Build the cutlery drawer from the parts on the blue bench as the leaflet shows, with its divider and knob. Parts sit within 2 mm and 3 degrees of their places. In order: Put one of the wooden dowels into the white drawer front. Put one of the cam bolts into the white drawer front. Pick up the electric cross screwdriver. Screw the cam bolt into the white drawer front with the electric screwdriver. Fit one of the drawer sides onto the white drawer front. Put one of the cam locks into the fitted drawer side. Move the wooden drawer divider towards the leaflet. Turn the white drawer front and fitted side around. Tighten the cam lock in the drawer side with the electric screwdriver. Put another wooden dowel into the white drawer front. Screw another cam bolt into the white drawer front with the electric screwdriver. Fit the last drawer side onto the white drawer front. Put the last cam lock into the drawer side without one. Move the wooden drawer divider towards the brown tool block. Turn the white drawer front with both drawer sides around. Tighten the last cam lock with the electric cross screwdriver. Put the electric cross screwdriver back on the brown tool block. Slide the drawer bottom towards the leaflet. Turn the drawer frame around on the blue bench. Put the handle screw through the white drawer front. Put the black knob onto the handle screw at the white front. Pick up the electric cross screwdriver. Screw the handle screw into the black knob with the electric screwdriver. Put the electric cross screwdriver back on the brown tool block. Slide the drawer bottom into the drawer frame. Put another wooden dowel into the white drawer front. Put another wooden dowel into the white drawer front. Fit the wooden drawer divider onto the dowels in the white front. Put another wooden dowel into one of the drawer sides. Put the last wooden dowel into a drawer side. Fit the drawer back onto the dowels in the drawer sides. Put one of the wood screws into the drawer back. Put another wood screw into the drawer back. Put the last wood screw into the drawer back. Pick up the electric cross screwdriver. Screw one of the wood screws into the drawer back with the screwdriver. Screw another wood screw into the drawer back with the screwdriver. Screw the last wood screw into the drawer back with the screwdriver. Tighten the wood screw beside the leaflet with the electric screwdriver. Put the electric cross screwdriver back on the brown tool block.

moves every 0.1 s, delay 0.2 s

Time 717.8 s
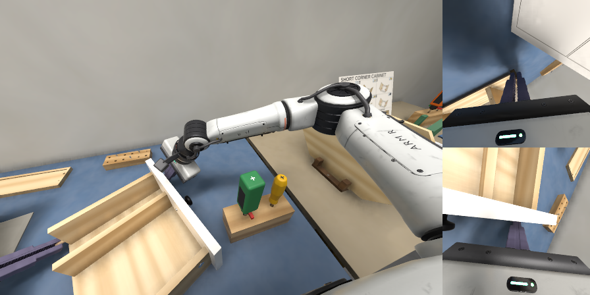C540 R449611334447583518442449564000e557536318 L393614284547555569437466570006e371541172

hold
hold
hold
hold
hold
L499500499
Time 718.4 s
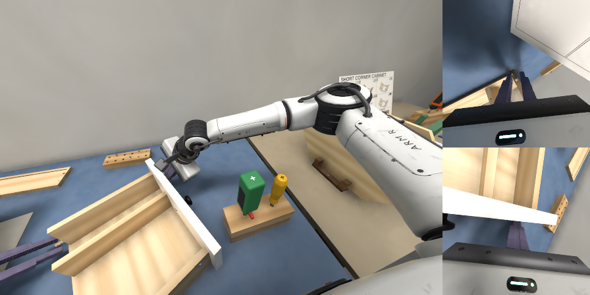C540 R449611334447583518442449564000e557537318 L393614284547555569437466570022e371541172

L493497491
L487495484499499500478
L488498488495498500500
L493504496490498499500
L497505500492499499500
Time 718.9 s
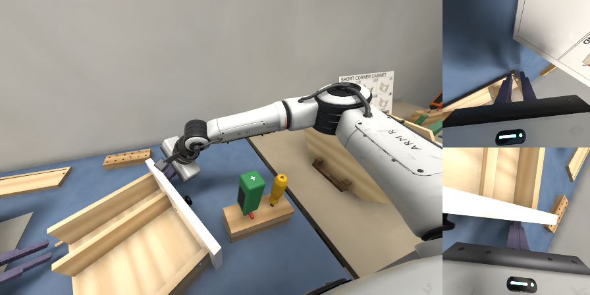C540 R449611334447583518442449564000e557537318 L389613280546558568436468570022e373540169

L498502500
hold
L500500500500500500500
hold
hold
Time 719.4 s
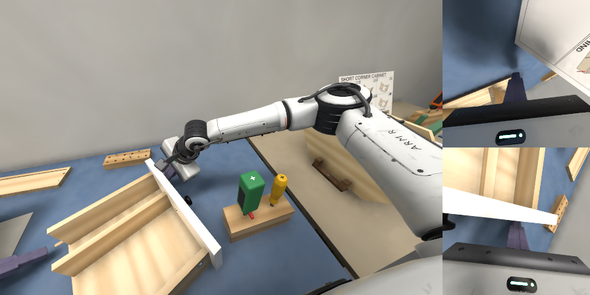C540 R449611334447583518442449564000e557537318 L388614280546562564435474572000e372540171

hold
hold
hold
L505499503
L510498506
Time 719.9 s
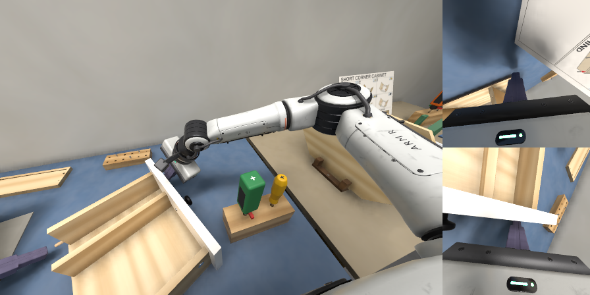C540 R449611334447583518442449564000e557537318 L388614280546562564435474572000e372540171

R497500497499499501500 L510499507
R495500495 L508500505500500499500
R494499493498498502500 L508500505
R492499490 L511500507501501499500
R490499488498497503500 L514500509501502498500
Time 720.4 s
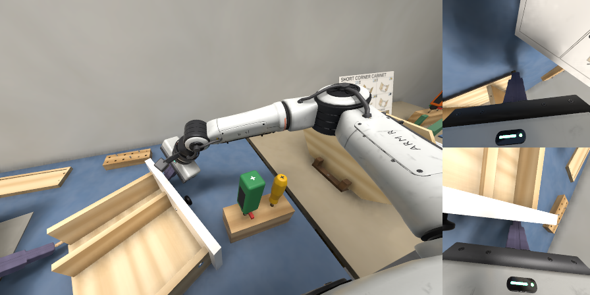C540 R449611334447583517442449564000e558537318 L391614282545562564435474571000e372540172

R488499485497497503500 L516500511
R487499484497497504500 L518500511501503498500
R485498483497496504500 L518500512502503498500
L518501511
hold
